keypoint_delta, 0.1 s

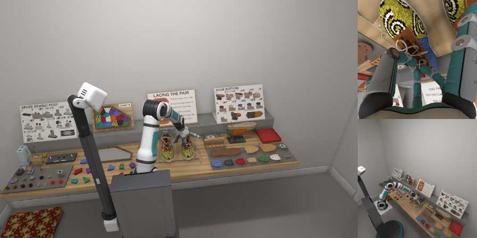R -5 1068 1434, 17 91 37, -17 -34 92, 13, tips 0 -15 133, 111 -36 131, 9 12 133, -8 12 133, -113 -37 129. Base. Camera 1203, -3 53 85, 100 5 0

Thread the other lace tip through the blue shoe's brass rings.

R485499510530498473524504483t500500500i503499497m500500500r500500500l501500500 B500500500
